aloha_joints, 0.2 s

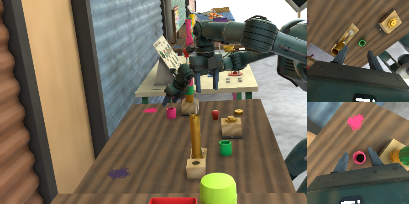R joints 66 30 -70 78 -150 88 84, 634 -256 797, 47 -39 -79, -65 -76 -1, 58. L joints 120 40 -106 105 -68 87 3, 430 155 975, 1 -1 -100, -86 -51 -1, 59. Torso joints 290. Base. Camera 362 1486 1339, 19 -94 -29, -98 -17 -10
[2.089, 0.694, -1.845, 1.837, -1.181, 1.526, 0.051, 0.54, 1.144, 0.522, -1.216, 1.355, -2.611, 1.532, 1.461, 0.53, 0.290, 0.000, 0.000, 0.000]

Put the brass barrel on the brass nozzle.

[2.071, 0.789, -1.896, 1.774, -1.233, 1.538, -0.111, 0.54, 1.144, 0.522, -1.217, 1.354, -2.611, 1.533, 1.460, 0.53, 0.290, 0.000, 0.000, 0.000]
